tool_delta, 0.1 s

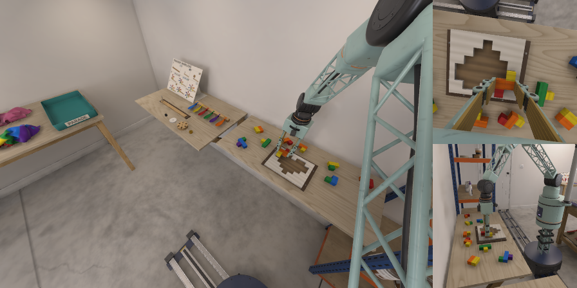R 428 724 611, 0 100 0, -73 0 68, 54. Base. Camera 790, 0 74 68, 100 0 0

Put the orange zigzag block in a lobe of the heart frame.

R500500505500500500487 B500500500
